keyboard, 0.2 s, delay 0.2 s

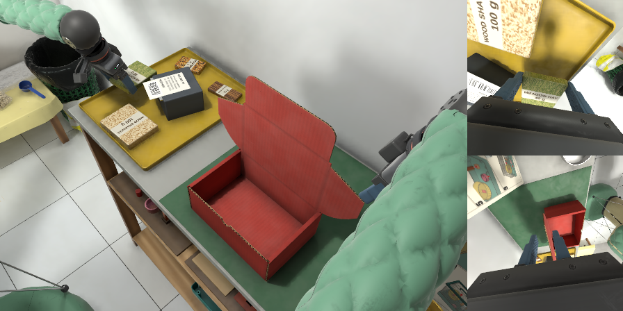R 223 498 343, -24 94 25, -73 0 -69, 30. L -322 685 836, 18 95 24, -80 0 60, 84. Base. Camera 750, 0 77 64, 100 1 0

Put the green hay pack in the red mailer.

R> a1 L> d9 r21 s36 e1 x10
